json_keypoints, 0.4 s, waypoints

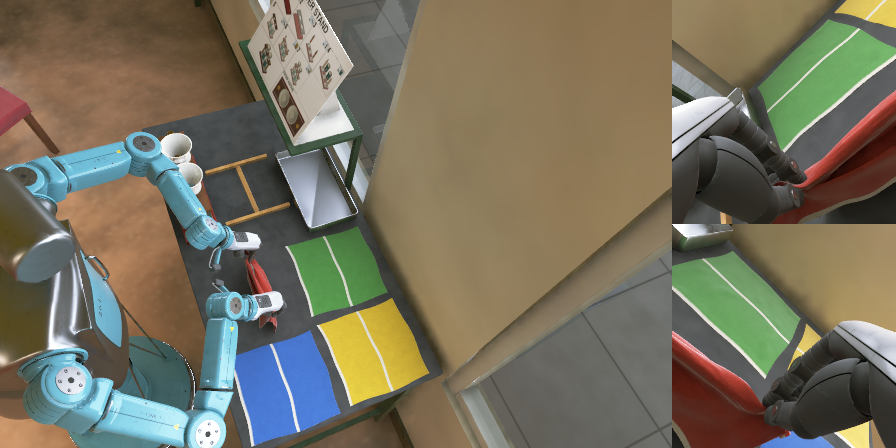R 514 -122 119, 7 0 -100, 100 -1 7, 0, tips 13 42 124, 21 51 125, 4 54 124. L 515 64 104, 3 0 -100, -100 0 -3, 0, tips 12 -38 123, 22 -47 125, 4 -53 123. Base. Camera 347 -605 1500, 28 42 -86, 91 -39 10
{"right": {"points": [506.1, -121.9, 238.3, 504.5, -121.8, 117.9, 524.5, -121.9, 119.3], "thumb": [13.3, 42.4, 124.1], "index": [21.0, 51.2, 125.5], "middle": [4.0, 53.6, 124.0]}, "left": {"points": [511.8, 64.3, 224.1, 505.4, 64.3, 103.9, 525.4, 64.3, 104.4], "thumb": [11.8, -37.6, 123.2], "index": [21.8, -47.1, 124.6], "middle": [3.8, -52.6, 123.0]}, "base": [0.0, 0.0, 0.000]}

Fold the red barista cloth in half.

{"right": {"points": [511.2, -120.8, 226.2, 502.8, -120.5, 106.1, 522.8, -120.6, 106.3], "thumb": [19.1, 73.7, 107.9], "index": [19.1, 30.7, 115.1], "middle": [4.8, 46.2, 120.4]}, "left": {"points": [505.1, 63.5, 205.1, 494.7, 63.8, 85.1, 514.7, 63.8, 85.0], "thumb": [18.1, -60.6, 113.5], "index": [18.7, -30.2, 116.6], "middle": [4.4, -49.2, 121.3]}}
